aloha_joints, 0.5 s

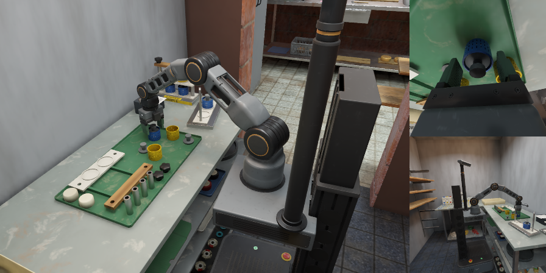R joints 19 49 75 0 56 7, 590 -182 859, 0 0 -100, -44 -90 0, 70. Torso joints 466. Base. Camera -45 834 1575, 30 -78 -55, -94 -34 -2
[0.330, 0.862, 1.303, -0.004, 0.972, 0.122, 0.74, 0.466, 0.000, 0.000, 0.000]

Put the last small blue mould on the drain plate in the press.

[0.330, 0.889, 1.304, -0.004, 0.946, 0.122, 0.58, 0.466, 0.000, 0.000, 0.000]
